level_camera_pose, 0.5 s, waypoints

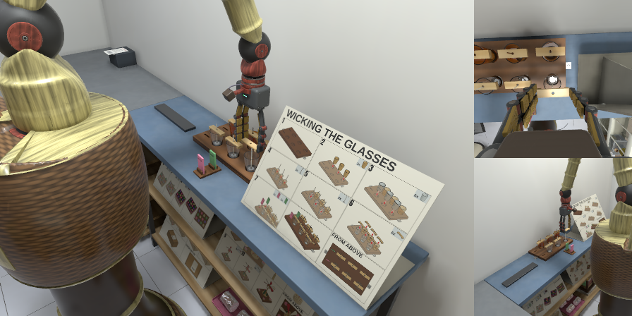R 45 538 879, -1 100 -1, 61 0 -79, 71. Camera 666, 0 57 82, 100 -1 0
R511634470499600499561500421071

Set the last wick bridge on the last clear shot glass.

R512637471500600500561500421066
